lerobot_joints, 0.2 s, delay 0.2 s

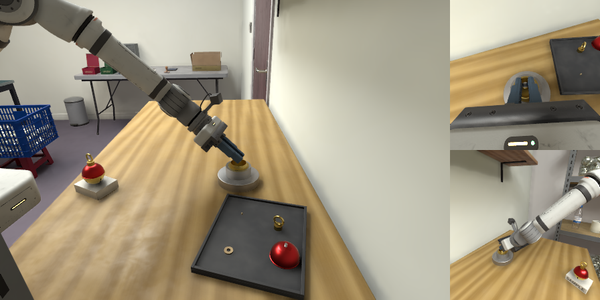R joints -29 42 93 -88 26 -68, 743 264 948, 76 -8 -64, -11 -99 0, 12. Torso joints 483. Camera 803 -369 1272, -13 89 -43, 99 14 -1
{"j1.pos": -28.8, "j2.pos": 42.0, "j3.pos": 92.6, "j4.pos": -87.9, "j5.pos": 26.1, "j6.pos": -68.2, "grip.pos": 11, "t1.pos": 482.6}

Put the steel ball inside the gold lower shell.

{"j1.pos": -28.8, "j2.pos": 42.9, "j3.pos": 92.8, "j4.pos": -90.1, "j5.pos": 26.1, "j6.pos": -65.7, "grip.pos": 24, "t1.pos": 482.6}
